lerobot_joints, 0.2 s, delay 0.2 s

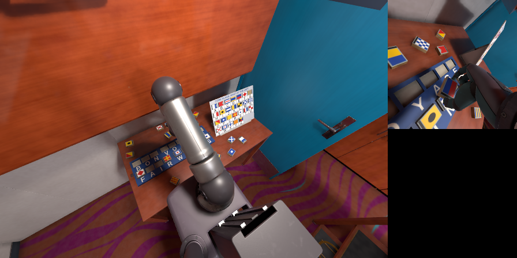R joints -5 57 -6 109 96 -31 -36, 481 -110 86, -11 -6 -99, 43 -90 1, 34, tips 15 13 124, 15 79 125, 6 45 63, -10 43 56, -22 41 51. Torso joints 765. Base. Camera 7 118 901, 52 -29 -81, -48 -88 0
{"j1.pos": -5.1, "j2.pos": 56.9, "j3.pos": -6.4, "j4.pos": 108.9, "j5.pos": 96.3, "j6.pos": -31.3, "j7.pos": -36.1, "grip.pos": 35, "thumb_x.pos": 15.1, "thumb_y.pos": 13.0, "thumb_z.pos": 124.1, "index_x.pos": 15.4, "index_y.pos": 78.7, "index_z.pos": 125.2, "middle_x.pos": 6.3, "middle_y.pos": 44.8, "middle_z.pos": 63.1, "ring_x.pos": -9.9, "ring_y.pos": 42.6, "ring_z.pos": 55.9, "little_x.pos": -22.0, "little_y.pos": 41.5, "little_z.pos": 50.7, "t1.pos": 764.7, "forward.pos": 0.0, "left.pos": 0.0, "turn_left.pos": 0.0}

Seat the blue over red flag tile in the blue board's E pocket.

{"j1.pos": 11.4, "j2.pos": 65.0, "j3.pos": -1.1, "j4.pos": 86.5, "j5.pos": 116.7, "j6.pos": -42.1, "j7.pos": -58.4, "grip.pos": 20, "thumb_x.pos": 16.0, "thumb_y.pos": 26.2, "thumb_z.pos": 122.9, "index_x.pos": 16.5, "index_y.pos": 66.3, "index_z.pos": 123.5, "middle_x.pos": 6.3, "middle_y.pos": 44.8, "middle_z.pos": 63.0, "ring_x.pos": -9.9, "ring_y.pos": 42.8, "ring_z.pos": 55.7, "little_x.pos": -21.5, "little_y.pos": 41.5, "little_z.pos": 51.0, "t1.pos": 764.7, "forward.pos": 0.0, "left.pos": 0.0, "turn_left.pos": 0.0}
